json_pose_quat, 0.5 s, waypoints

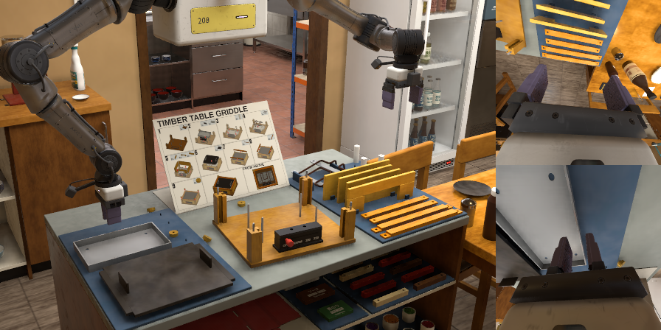R 150 -396 78, 0 1 -100, -100 0 0, 26. L 386 426 346, 0 0 -100, 0 100 0, 94. Base. Camera 1614 -820 846, -80 47 -38, 51 86 0
{"right": {"position": [0.150, -0.396, 0.078], "rotation": [0.004, -0.709, 0.705, 0.002], "gripper": 0.026}, "left": {"position": [0.386, 0.426, 0.346], "rotation": [0.000, 0.000, 1.000, 0.000], "gripper": 0.094}, "base": [0.000, 0.000, 0.000]}

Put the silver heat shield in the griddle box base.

{"right": {"position": [0.149, -0.393, 0.025], "rotation": [-0.001, -0.709, 0.706, -0.002]}}
